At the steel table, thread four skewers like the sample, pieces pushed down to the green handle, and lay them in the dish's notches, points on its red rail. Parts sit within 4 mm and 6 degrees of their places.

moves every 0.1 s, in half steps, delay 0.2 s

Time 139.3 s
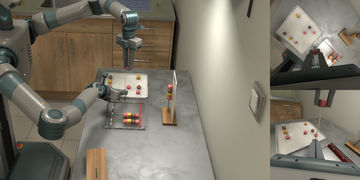C531 R497733641556544570578499438001e427693515 L499698643500600500578500438022e456637716

L475502477
L481506480
L488514490
L494524496
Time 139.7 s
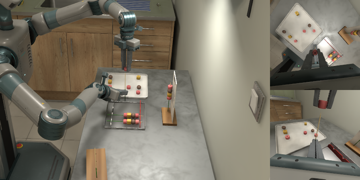C531 R497733641556544570578499438001e427693515 L497699640500600500578500438022e456637715

L496530502
L497530504
L499520503
L498510501
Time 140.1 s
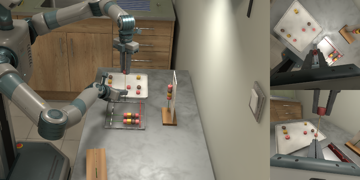C531 R497733641556544570578499438001e427693515 L496703639500600500578500438022e457638715

hold
hold
L498502501500500500510
hold
